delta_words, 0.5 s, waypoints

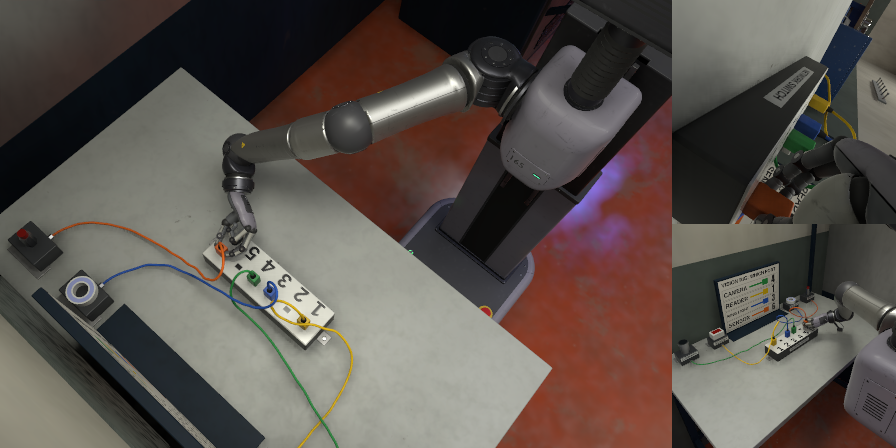R -161 1212 456, -59 41 -69, 76 -2 -65, 16, tips 11 24 104, 20 52 106, 5 53 106, -8 36 47. Base. Camera 1281, 5 92 39, 100 -6 0

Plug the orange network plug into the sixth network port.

R left 4 down 15 away 3 tipright 1 close 15t504525491i498486495m500487494r500499501 B500500500
